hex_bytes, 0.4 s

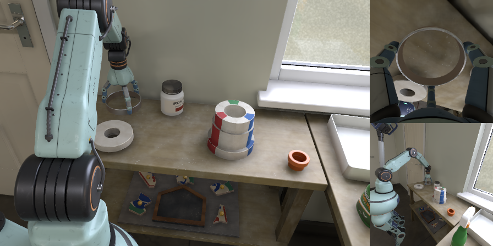R -222 638 929, 0 100 0, 100 0 -6, 131, tips 0 -75 148, 64 36 147, -63 36 147. Base. Camera 693, 2 62 78, 100 -3 0

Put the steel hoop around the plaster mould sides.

6D8B294198147F67FF2ED800800800800800800800800800800800800
